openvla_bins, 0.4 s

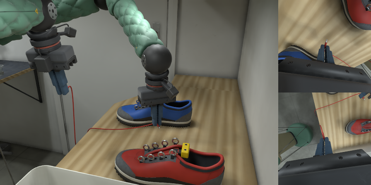R -209 -8 661, 12 84 53, 96 5 -29, 4. L 58 94 790, 3 92 39, -97 13 -22, 4. Base. Camera 467, -1 -92 -38

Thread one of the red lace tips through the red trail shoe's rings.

153 138 125 131 126 132 1 207 162 132 127 103 124 1 128 128 128
